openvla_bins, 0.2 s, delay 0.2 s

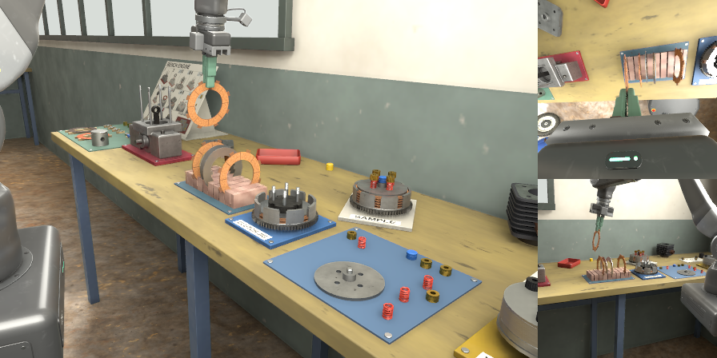R -144 -233 1031, -9 89 45, 57 42 -71, 2. Base. Camera 360, 2 -95 -31

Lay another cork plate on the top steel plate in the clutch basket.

147 144 105 151 131 143 0 128 128 128
